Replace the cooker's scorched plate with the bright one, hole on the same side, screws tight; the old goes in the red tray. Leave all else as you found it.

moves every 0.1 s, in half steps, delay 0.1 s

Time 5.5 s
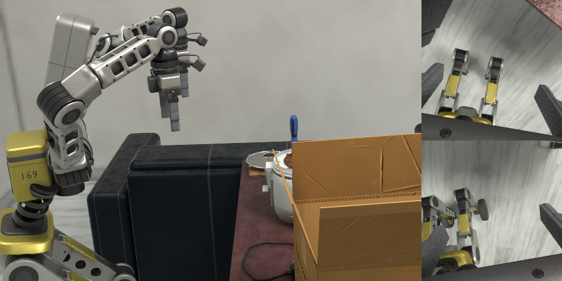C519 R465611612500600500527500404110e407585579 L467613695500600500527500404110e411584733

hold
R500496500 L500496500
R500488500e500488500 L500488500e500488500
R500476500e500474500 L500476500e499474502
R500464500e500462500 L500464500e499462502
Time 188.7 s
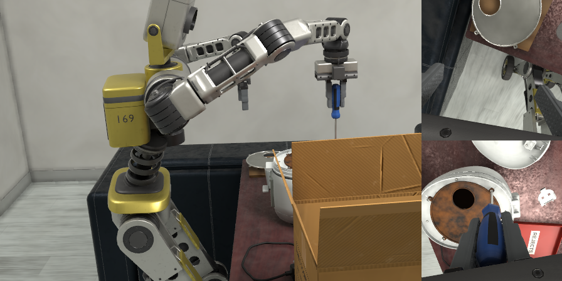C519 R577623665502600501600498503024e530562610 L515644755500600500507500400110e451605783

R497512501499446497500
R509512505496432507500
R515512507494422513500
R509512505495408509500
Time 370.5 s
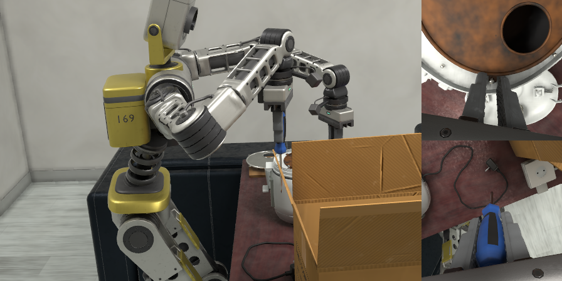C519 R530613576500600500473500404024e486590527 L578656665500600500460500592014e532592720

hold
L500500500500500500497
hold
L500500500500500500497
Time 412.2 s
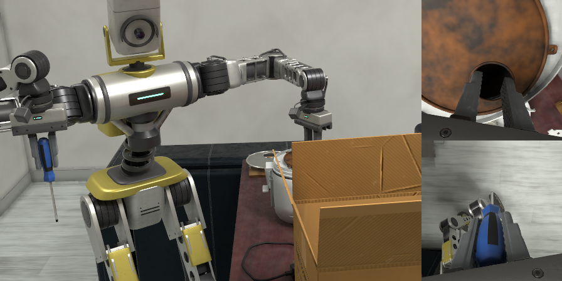C519 R402613555500600500402500482024e340590573 L561656664500600500447500585024e540606732

L500456500
L500458500
L500474500
hold
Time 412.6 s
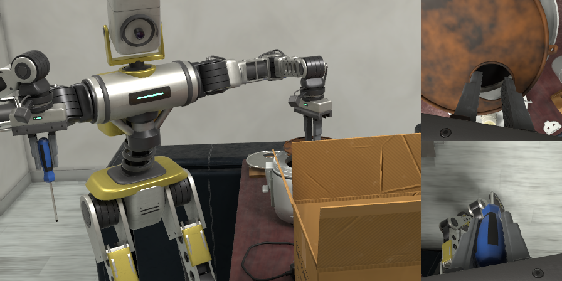C519 R402613555500600500402500482024e340590573 L561647664500600500447500585024e541606732

hold
L500500500
hold
L501500496
L512500476500490500500
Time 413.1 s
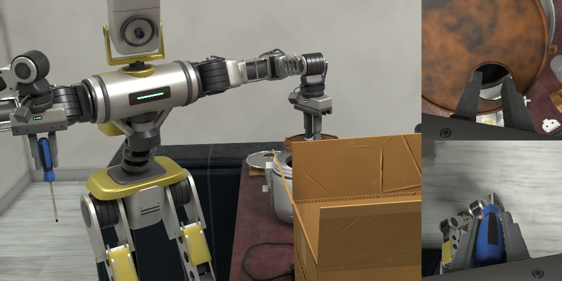C519 R402613555500600500402500482024e340590573 L561646664500600500447500585024e541606731

L523500453500476500500
L533500429500466500500
L540500412500458500500
L542500404500456500500
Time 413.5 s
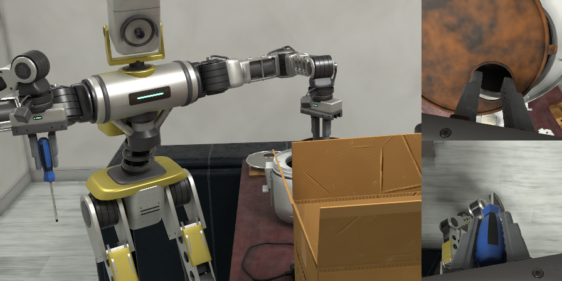C519 R402613555500600500402500482024e340590573 L567646652499600500432499573024e549603724

L544500405499454497500
L545498403499454497500
L545500403498454499500
L545508403498452499500
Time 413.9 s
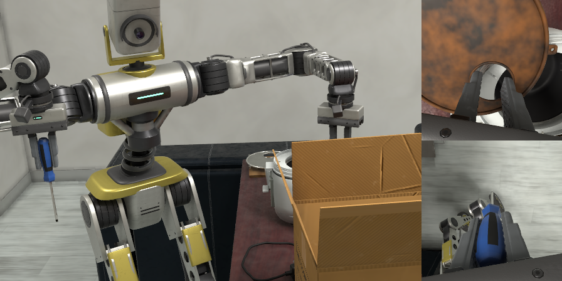C519 R402613555500600500402500482024e340590573 L576646631500600501411500546024e561597704

L544518407500450500500e520480403
L543532411501450498500e514490408
L541546416499450497500e508498408
L533568427498450499500e502512419
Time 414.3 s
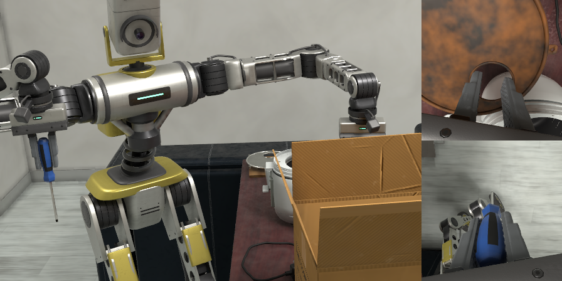C519 R402613555500600500402500482024e340590573 L586653609499600501400499505024e566594678

L530576438499450497500e497522428
L526576450499452497500
L521570458498456499500
L516562469498472499500
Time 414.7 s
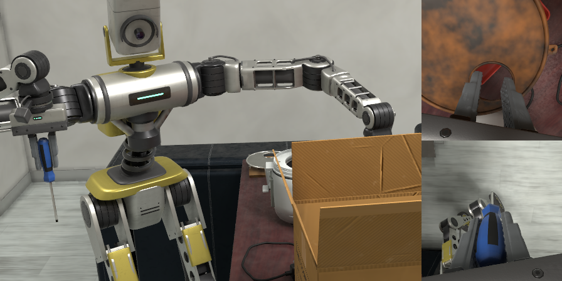C519 R402613555500600500402500482024e340590573 L591667598500600501403500474024e566598666

L510554480
L507546490
L503540497
L500526500
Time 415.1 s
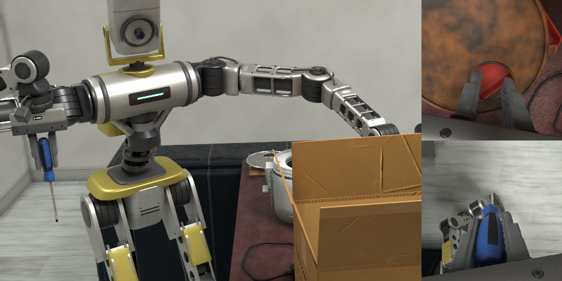C519 R402613555500600500402500482024e340590573 L593679594500600500406500466024e564604658

hold
hold
hold
hold
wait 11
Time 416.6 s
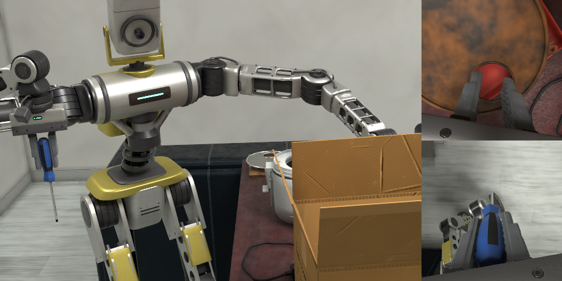C519 R402613555500600500402500482024e340590573 L593681594500600500406500466024e564606657

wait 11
L506524495
L509548492
L507564492
L504564493
